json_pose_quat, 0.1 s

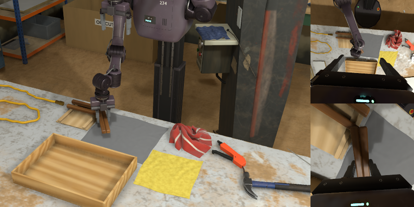R 508 -113 56, 0 0 -100, -60 80 0, 39. L 438 -70 500, 0 0 -100, 0 100 0, 110. Base. Camera 1856 681 1114, -79 -31 -53, -38 92 3
{"right": {"position": [0.508, -0.113, 0.056], "rotation": [0.001, 0.314, -0.949, 0.001], "gripper": 0.039}, "left": {"position": [0.438, -0.070, 0.500], "rotation": [0.001, 0.000, -1.000, -0.001], "gripper": 0.110}, "base": [0.000, 0.000, 0.000]}

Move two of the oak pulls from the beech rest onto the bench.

{"right": {"position": [0.508, -0.089, 0.055], "rotation": [-0.001, 0.243, -0.970, 0.001], "gripper": 0.034}, "left": {"rotation": [0.002, 0.000, -1.000, -0.002]}}
